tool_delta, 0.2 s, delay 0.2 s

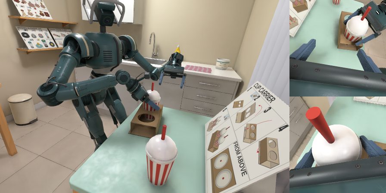R 67 326 686, 74 65 16, 23 -1 -97, 110. L 164 255 791, -24 59 -77, -95 1 31, 110. Base. Camera 416, 3 40 92, 100 -7 0

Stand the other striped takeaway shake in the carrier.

R499507433 L500500500500500500500 B500500500
